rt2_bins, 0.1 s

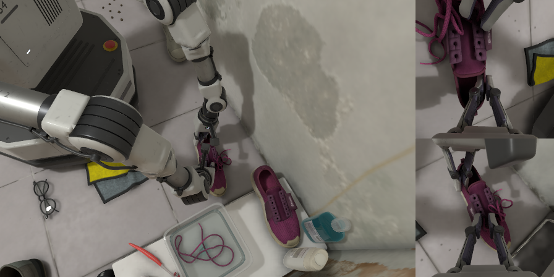R 607 -84 89, 3 60 -80, 98 14 14, 15. L 541 3 61, -12 -31 -94, -85 -46 26, 4. Camera 648 -360 947, -8 40 -91, 95 32 5

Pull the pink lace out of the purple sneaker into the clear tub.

0 128 128 128 128 128 128 214 128 128 128 128 128 128 254
